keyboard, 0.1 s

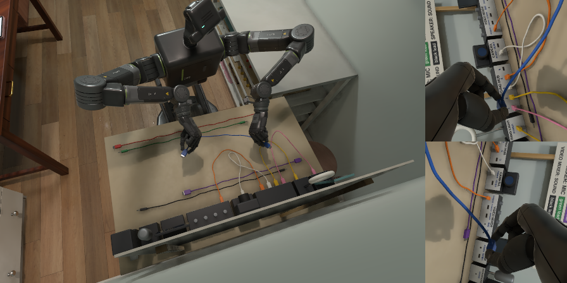R -60 865 372, -34 63 -70, 90 0 -44, 6, tips 15 32 124, 16 62 126, 7 45 63, -10 43 56, -22 41 51. L 278 884 423, 57 63 -53, 68 1 74, 6, tips 18 -32 124, 15 -61 126, 7 -45 62, -10 -43 56, -22 -42 51. Base. Camera 997, 5 90 43, 100 -6 0

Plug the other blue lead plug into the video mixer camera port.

R> d1 f3 s8 q3 x6 thumb 0 2 -1 index 0 -2 -1 L> a14 f2 s19 e4 x6 thumb -1 0 0
